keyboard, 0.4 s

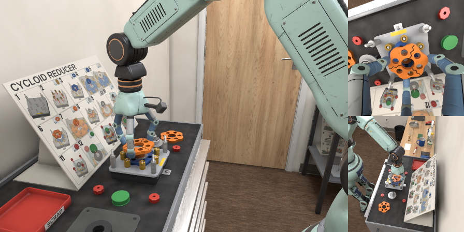R -108 337 647, 1 100 0, -85 1 -53, 73, tips 0 -45 147, 50 30 146, -26 16 148. Base. Camera 1380, 0 37 93, 100 0 0

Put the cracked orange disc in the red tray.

> a19 r28 s53 e4 x15
